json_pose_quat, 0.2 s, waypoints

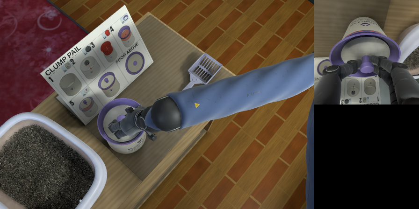R 801 -173 182, 50 14 -86, -10 99 10, 20, tips 0 -22 176, 15 16 175, -15 23 178. Base. Camera 444 -28 1173, 30 -26 -92, -65 -76 0
{"arm": {"position": [0.801, -0.173, 0.182], "rotation": [0.261, -0.036, 0.963, 0.062], "gripper": 0.020, "thumb": [0.000, -0.022, 0.176], "index": [0.015, 0.016, 0.175], "middle": [-0.015, 0.023, 0.178]}, "base": [0.000, 0.000, 0.000]}

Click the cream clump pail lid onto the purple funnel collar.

{"arm": {"position": [0.799, -0.172, 0.185], "rotation": [0.263, -0.037, 0.962, 0.062], "gripper": 0.005, "thumb": [0.000, -0.002, 0.166], "index": [0.015, 0.007, 0.172], "middle": [-0.015, 0.006, 0.172]}}
